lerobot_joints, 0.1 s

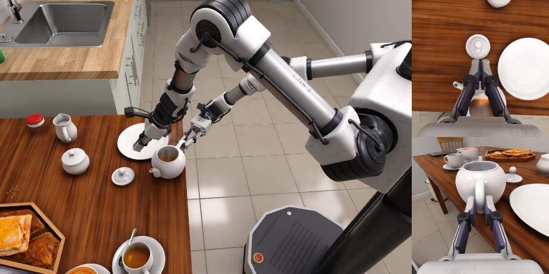R joints 75 -22 36 95 -73 39, 576 213 811, -12 99 -8, 99 12 0, 13. L joints 127 9 106 72 27 141, 619 390 909, 40 41 -82, 72 -69 0, 1. Torso joints 657. Camera 77 753 1610, 41 -56 -72, -77 -63 4
{"right_j1.pos": 74.8, "right_j2.pos": -22.3, "right_j3.pos": 35.5, "right_j4.pos": 94.8, "right_j5.pos": -73.0, "right_j6.pos": 39.2, "right_grip.pos": 14, "left_j1.pos": 127.4, "left_j2.pos": 9.2, "left_j3.pos": 105.9, "left_j4.pos": 71.8, "left_j5.pos": 27.2, "left_j6.pos": 140.6, "left_grip.pos": 1, "t1.pos": 656.7}

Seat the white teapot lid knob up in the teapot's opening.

{"right_j1.pos": 74.9, "right_j2.pos": -22.2, "right_j3.pos": 35.5, "right_j4.pos": 94.6, "right_j5.pos": -73.1, "right_j6.pos": 39.2, "right_grip.pos": 0, "left_j1.pos": 123.8, "left_j2.pos": 12.1, "left_j3.pos": 101.5, "left_j4.pos": 71.9, "left_j5.pos": 25.5, "left_j6.pos": 136.6, "left_grip.pos": 38, "t1.pos": 656.7}
